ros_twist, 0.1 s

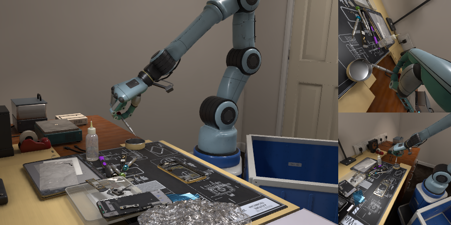R 594 249 93, 40 -14 -91, 51 85 9, 0, tips 21 45 127, 23 64 129, 8 53 75, -12 51 67, -26 49 61. Camera 180 1314 361, 21 -96 -21, -98 -21 2

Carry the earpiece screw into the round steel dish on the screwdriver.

twist: {linear: {x: 0.080, y: -0.063, z: -0.044}, angular: {x: 0.01, y: 0.04, z: 0.00}}
gripper: {position: 0.000}
thumb: {thumb_x: 0.000, thumb_y: 0.000, thumb_z: 0.000}
index: {index_x: 0.000, index_y: 0.000, index_z: 0.000}
middle: {middle_x: 0.000, middle_y: 0.000, middle_z: 0.000}
ring: {ring_x: 0.000, ring_y: 0.000, ring_z: 0.000}
little: {little_x: 0.000, little_y: 0.000, little_z: 0.000}
